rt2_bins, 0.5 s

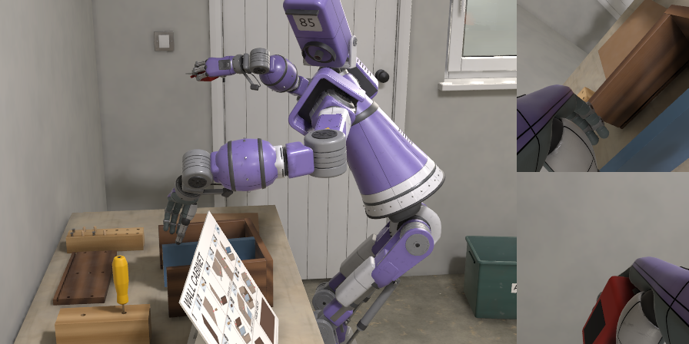R 557 -324 391, 67 -66 -34, 73 66 16, 33, tips -2 22 121, 24 65 124, 5 74 126, -14 67 122. L 414 507 147, 26 10 -96, -37 93 0, 46, tips 15 -16 124, 21 -77 125, 4 -77 125, -12 -77 122. Base. Camera -65 2036 791, 17 -94 -29, -98 -18 -1

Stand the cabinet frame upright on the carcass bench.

0 128 128 128 128 128 128 207 128 128 128 128 128 128 128 128 128 128 128 128 127 128 85 128 128 128 205 129 111 125 128 139 126 128 136 126 128 132 128 128 128 128
